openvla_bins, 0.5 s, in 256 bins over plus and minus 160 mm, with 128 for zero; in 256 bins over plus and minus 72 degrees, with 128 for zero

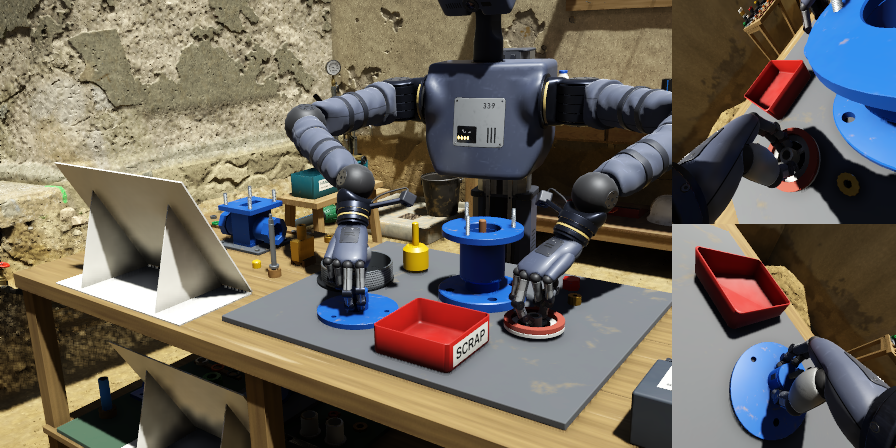R 41 138 1323, 5 96 27, -20 27 -94, 30, tips 14 24 124, 24 69 125, 5 70 126, -10 43 56, -22 42 51. L 335 151 1218, 4 96 27, 90 -16 41, 18, tips 15 -30 124, 24 -64 125, 6 -64 125, -10 -43 56, -22 -42 51. Camera 536, -5 -96 -27

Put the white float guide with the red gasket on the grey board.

128 128 128 128 128 128 41 129 129 128 128 128 128 128 128 128 128 128 128 128 128 128 128 128 128 128 128 128 80 128 137 129 129 120 129 128 120 129 128 130 131 127 128 131
